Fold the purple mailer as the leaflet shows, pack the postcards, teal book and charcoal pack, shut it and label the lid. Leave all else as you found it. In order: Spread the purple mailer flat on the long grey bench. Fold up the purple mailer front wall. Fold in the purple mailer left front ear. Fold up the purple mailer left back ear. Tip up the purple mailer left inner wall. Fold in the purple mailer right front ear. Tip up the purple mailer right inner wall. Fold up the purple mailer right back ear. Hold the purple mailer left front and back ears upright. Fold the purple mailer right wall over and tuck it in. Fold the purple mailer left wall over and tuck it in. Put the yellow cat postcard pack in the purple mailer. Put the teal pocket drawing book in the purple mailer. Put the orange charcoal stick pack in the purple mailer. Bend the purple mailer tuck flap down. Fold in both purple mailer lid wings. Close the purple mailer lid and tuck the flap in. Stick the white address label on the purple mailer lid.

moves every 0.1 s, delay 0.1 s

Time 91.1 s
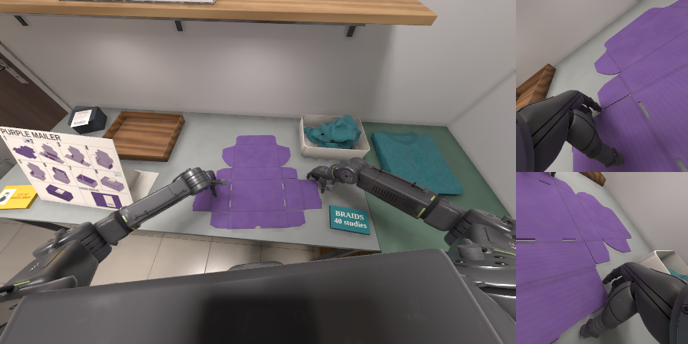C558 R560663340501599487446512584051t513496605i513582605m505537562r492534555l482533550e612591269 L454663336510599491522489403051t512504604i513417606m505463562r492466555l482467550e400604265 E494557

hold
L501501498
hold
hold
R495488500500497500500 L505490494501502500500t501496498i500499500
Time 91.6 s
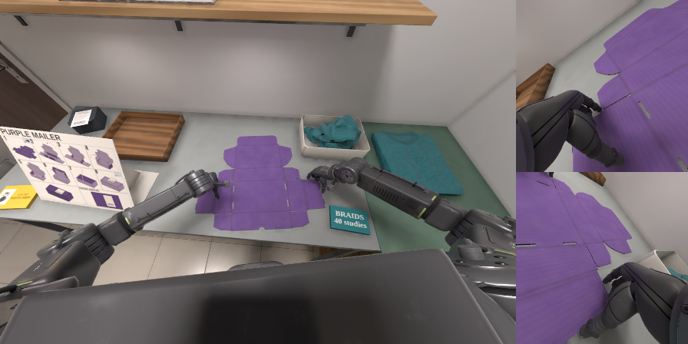C558 R560663339501599487446512584051t513496605i513583605m505537562r492534555l482533550e612590269 L456663335510599490522488403051t512504604i513418606m505463562r492466555l482467550e401605265 E494557

R488479500501492500500 L511481488503504500500t501491493
R478478499502486501500 L522480476506508499500t500488487i500498500
R469486496502481501500 L531486465509511498500t500489492i500502500
R462493494503478502500 L537493456510513498500t500492503i500515502m500500498r500500499l500500499
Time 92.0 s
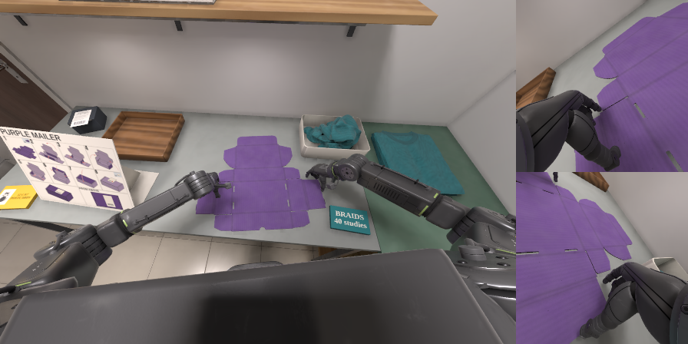C558 R557659339502599488441511580051t513496605i513583605m505537562r492534555l482533550e612589270 L459659332510599493519491402042t514495598i513417606m505463562r492466555l482467550e400605263 E494557

R459497494503476502500 L541497452511513497500t500503502i500501499m500501500r499500500l501500500e502512479
R458499494503475502500 L542498450511513497500t500501495i500502491m500500501r500500501l501500500e505513479
R458499494503475502500 L543499450511513497500t499504494i499498488m500500501r500500501l500500501e507514479
R459500493503475502500 L543499450512514497500t499500495i500502487e510515478
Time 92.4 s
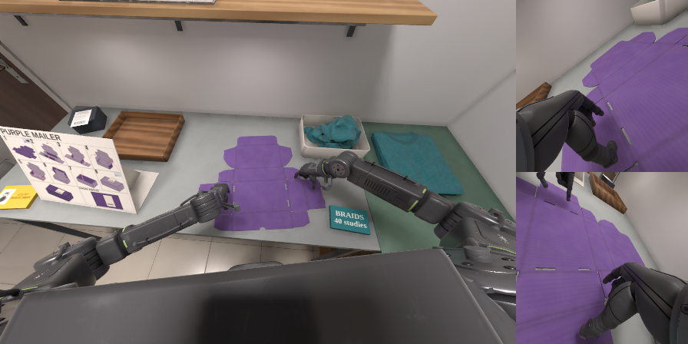C558 R545657338503600491423508563051t513496605i513583605m505537562r492534555l482533550e609592274 L471658318511599503505502400034t513491597i513425607m505464562r491466555l483467550e400608257 E494557

R459499493503475502500 L542500450511513498500t500498498i500504492e512516477
R458499493503475502500 L541508453509511498500t501490497i501508500m500500498r500500498l500500498e517518478
R458499493503475502500 L538515458507508498500t500499499i500500498m500501500r500500499l500500499e520518480
R458499493503475502500 L527515471t500498499i500503496m500501500
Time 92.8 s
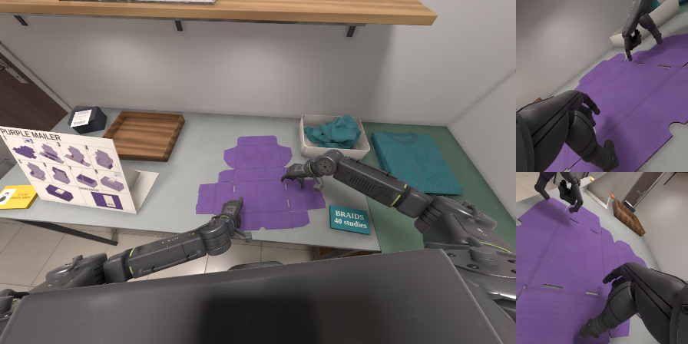C558 R532657337503600495408504540051t513496605i513583605m505537562r492534555l482533550e603596279 L485658303515598513491514401029t513488591i513431595m505463562r492466556l482467550e404613250 E494557

R459500494503476502500 L515510483t500504500i500498496m500500501r500500501l500500501
R459506494503478502500
R460512495503482502500
R470515496502488501500 L500500499
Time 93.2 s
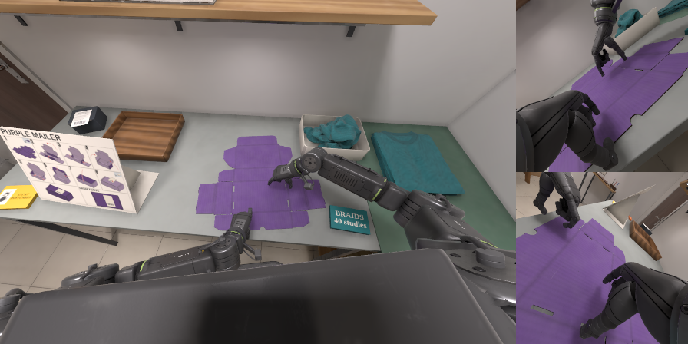C558 R519658335501600499401502515051t513496605i513583605m505537562r492534555l482533550e595599285 L491662296516597516488518402028t513489591i513432592m505464562r492466555l482467550e408617246 E494557

R483513497
R493511498
R498509498
R499506499
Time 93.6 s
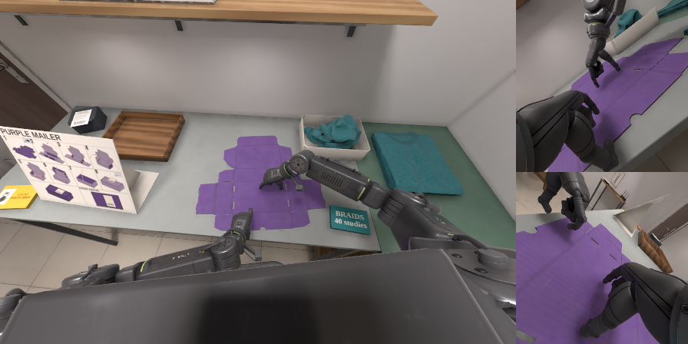C558 R512662334501600500400501504051t513496605i513583605m505537562r492534555l482533550e589603287 L492662296516597516488518402030t513490591i513431592m505464562r492466556l482467550e408617246 E494557

R500504499
hold
hold
R500503499
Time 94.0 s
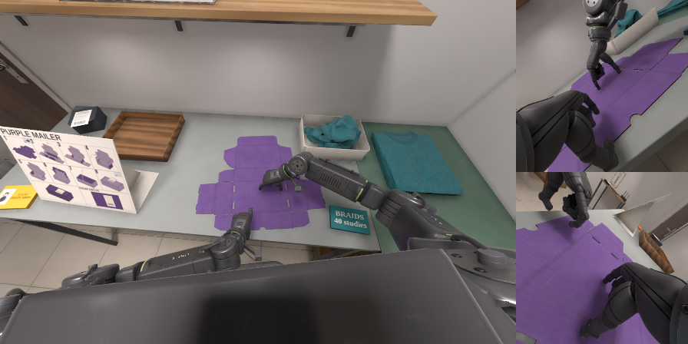C558 R512664334500600500400500504051t513496605i513583605m505537562r492534555l482533550e588603287 L492662296516597516488518402030t513490591i513431592m505464562r492466556l482467550e408617247 E494557

R500504499
Ri500499501
hold
hold
Rt500501500
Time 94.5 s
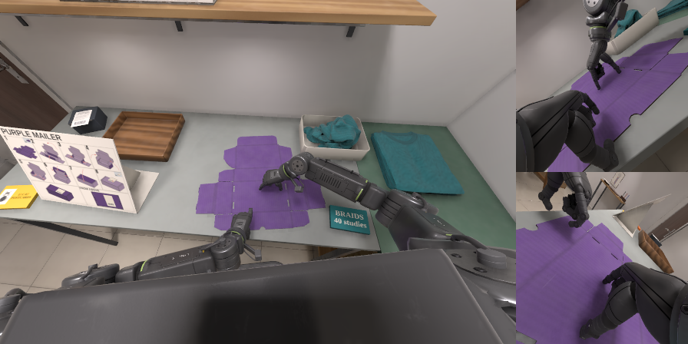C558 R512664334500600501400500504051t512495605i512582606m505537562r492534555l482533550e588603287 L492662297516597516488518402030t513490591i513431592m505464562r492466556l482467550e408617247 E494557

Rt500506501i500496501r500500499
Rt500511502i500491502m500500497r500500498l500500498
R501505500t501514502i501488502l501500498 L500500499
R500507500500500498500r500500497 L500504499
R501510500500500497500t501516501i501486501m500500497l501501498 L500509499
Rt500516501i500485501r500500498 L501512500
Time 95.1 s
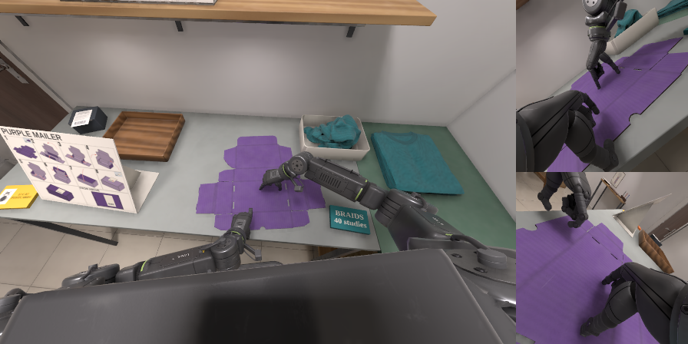C558 R512664335500600501400500504047t513499605i513580606m505537559r492534553l483533548e588603288 L492663297516597516488518402030t513490591i513431592m505464562r492466556l482467550e408617247 E494557

R502511499i500486501m500500497r500500498l500500498 L501514501
Rt500510500i500488501m500500497r500500498l500500498 L501510504
Rt500505500i500492501r500500498 L500506508
Rt500502500i500494501m500500498r500500498l500500498 L500502511
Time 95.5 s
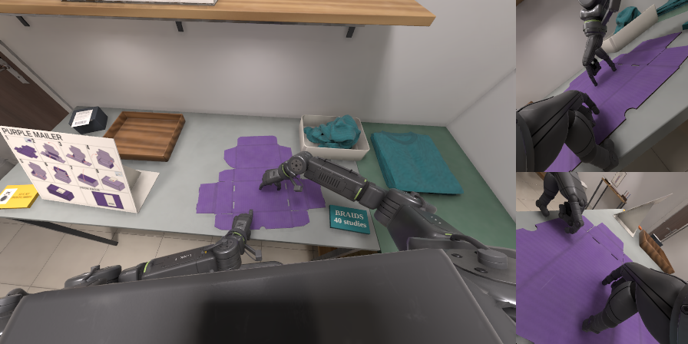C558 R511664335501600501400501504043t512503606i512580606m505537555r492534550l482533545e587603288 L492666297516597516488518402030t513490591i513431592m505464562r492466556l482467550e409617247 E494557

Rt500499500i500496500m500501499r500501499l500501499 L500501511t499500500
Rt500498500i500498500m500500501 L500501509
Rt500497500i500499500m500500502r499501501l500500501
Rt500496499m500500503r499500502l500499502 Lt499500500
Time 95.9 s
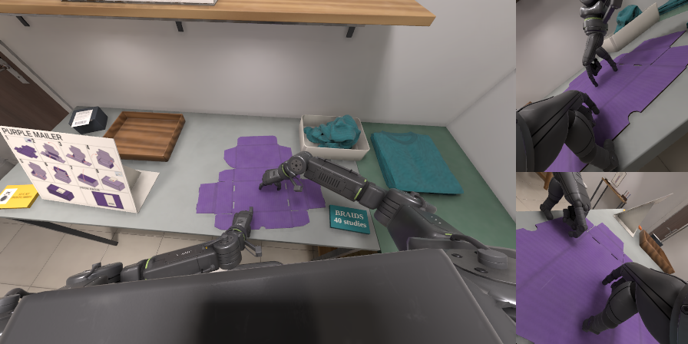C558 R511664335501600501400501504043t512503605i512580606m505537555r492534549l482534544e587603289 L492666300516597516488518402030t513490591i513431592m505464562r492466556l482467550e410617248 E494557

R502511500499500498500t500495499i501500500m500500503r500500503l500499503
Rm500500503r500500503
R502511500m500500503
Rt500495500i500501500r500500502l500500501 L499501503
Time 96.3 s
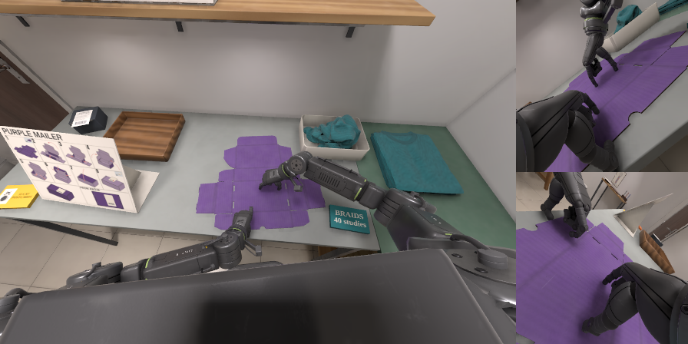C558 R511664335501600501400501504045t512502605i512581605m505537558r492534552l482533547e587603289 L492666300516597515488518402031t513491591i513431592m505464562r492466556l482467550e410617249 E494557

Rm500500502l500500501 L499498505t499498500
Rl501500501 L499494507
Rr500500501l501500501 L499484511
Rm500500501 L499475515e497495514
L499469519t499496498
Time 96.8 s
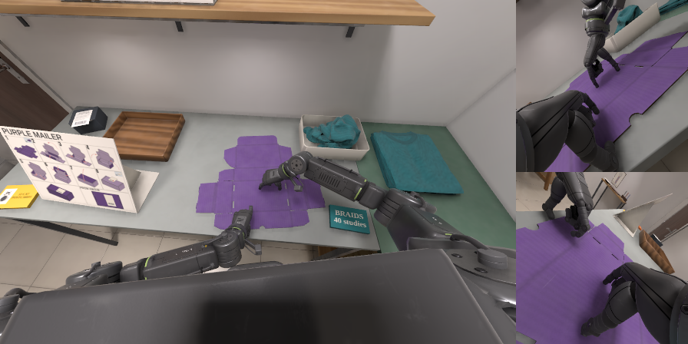C558 R511664335501600501400501504049t512498605i511582605m505537561r492534554l482533548e587603289 L492665301516597515488518402032t513492592i513431592m505464562r492466556l482467550e409617249 E494557

L500469522
L499472525t501500500
L499476529
L498483533
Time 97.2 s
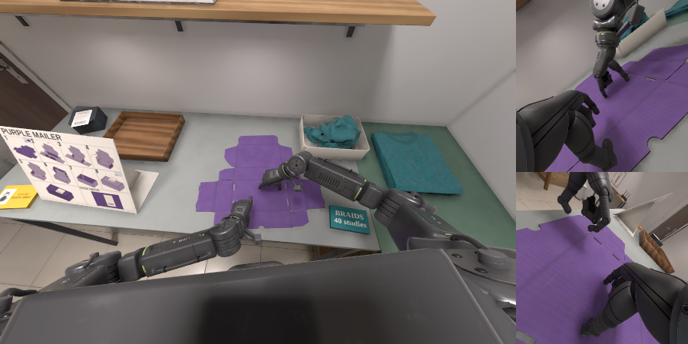C558 R511664335501600501400501504049t512498605i511583605m505537561r492534554l482533549e587603288 L492655307516597516488518402028t512488590i513431592m505464562r492466556l482467550e409615254 E494557

L498489536t500501500
L498498537e504493522
L497505537
L498514534
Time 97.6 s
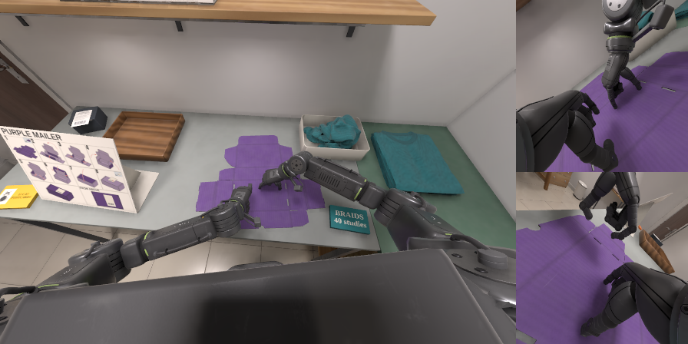C558 R511664335501600501400501504049t512498605i511583605m505537561r492534554l482533549e587603288 L491651318516597516488518402030t513490591i513431592m505464562r492466556l482467550e410613261 E494557

L498516529
L499504514
L499488498
L500477482
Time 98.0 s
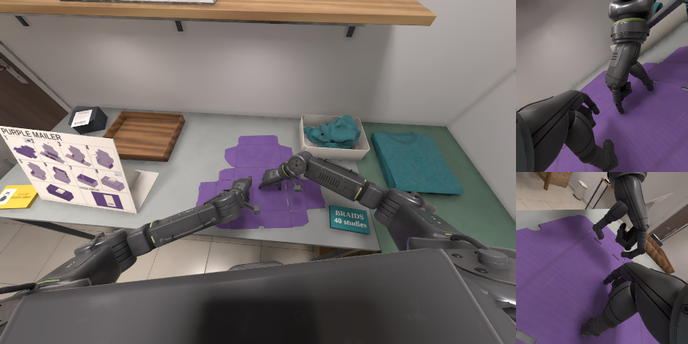C558 R511664335501600501400501504049t512498605i511583605m505537561r492534554l482533549e587603288 L490655327516597516488518402030t513490591i513431592m505464562r492466556l482467550e411612265 E494557

L499476472
L488483465497501499500e478493485
L474490461495503497500e464485478
L462497460492503495500e453476472
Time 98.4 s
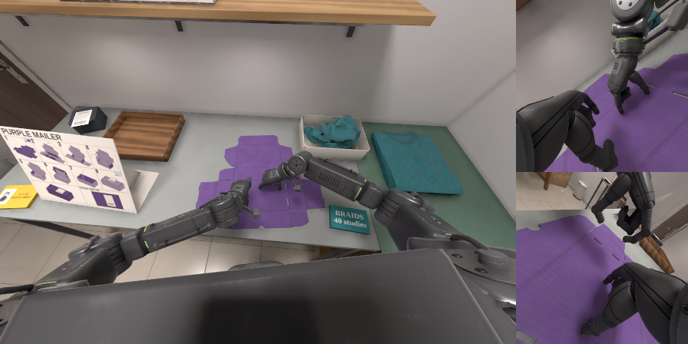C558 R511664335501600501400501504049t512498605i511583605m505537561r492534554l482533549e587603288 L490648320517597515487518402030t513490591i513431592m505464562r492466556l482467550e409612262 E494557

L455500462491504495500e449470469
L450503468490503496500e449463471
L446506475489502497500
L447513483490501496500
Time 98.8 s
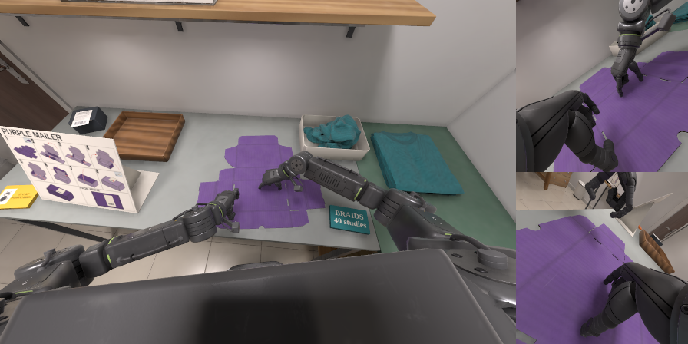C558 R512664335501600501400501504049t512498605i511583605m505537561r492534554l482533549e587603288 L477648308522597507485510402030t513490591i513431592m505464562r492466556l482467550e394604254 E494557

L451522488491500496500
L459535493494500494500
L467542497496500494500
L477535499498500495500
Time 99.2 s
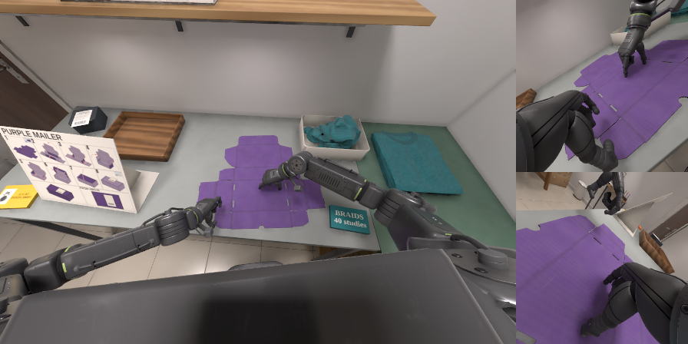C558 R512664335501600501400501504049t512498605i511583605m505537561r492534554l482533549e587603288 L462654303526596497484501401030t513490591i513431592m505464562r492466556l482467550e383593246 E494557

hold
hold
hold
hold
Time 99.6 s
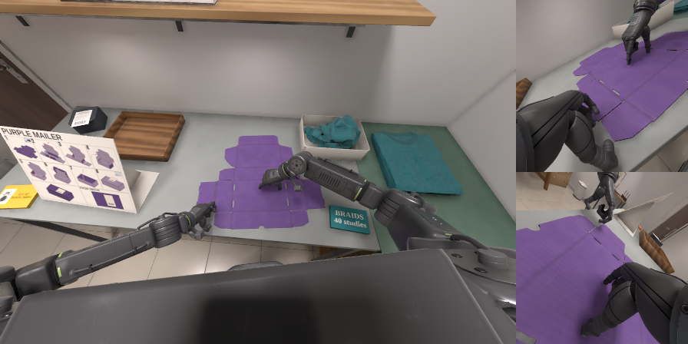C558 R512664335501600501400501504049t512498605i511582605m505537561r492534554l482533549e587603288 L457662302531595495484500401030t513490591i513431592m505464562r492466556l482467550e381591243 E494557

hold
hold
hold
L501500502
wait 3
